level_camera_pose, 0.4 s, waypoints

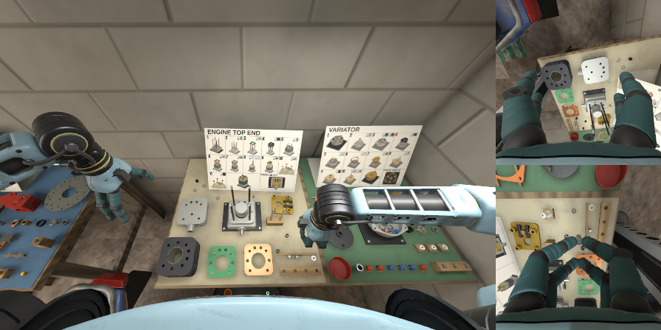R 193 546 151, 5 100 0, 1 0 -100, 5, tips 19 -9 131, 19 12 131, -19 6 131, -19 -6 131. L -327 419 223, 0 100 0, 18 0 98, 112, tips 19 66 131, 19 -66 131, -19 -66 131, -19 66 131. Base. Head 0 52. Camera 1525, 0 79 62, 100 0 0
R548636288505600500501500400005t500500500i500500500m500500500r500500500 L418605306500600500518500598112t500500500i500500500m500500500r500500500 B500500500 E500500

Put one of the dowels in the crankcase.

R531621286510600501502501400000t500506498i500491496m500492496r500508496
